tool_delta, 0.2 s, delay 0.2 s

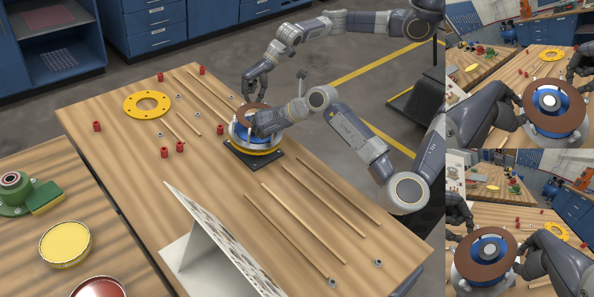R 132 739 998, 2 93 -38, -99 -4 -15, 5, tips 14 32 124, 15 62 125, 7 43 74, -10 40 66, -20 35 60. L 150 739 848, -7 93 37, 99 3 10, 6, tips 14 -32 124, 15 -62 126, 6 -44 74, -10 -40 66, -19 -34 61. Base. Camera 896, 3 70 72, 100 -4 0

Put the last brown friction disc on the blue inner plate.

R492498533500501499499t501500500i500500500m500500500r500500500l500500500 L492502533500501501499t500500500i500501500m500500500r500500500l501500500 B500500500
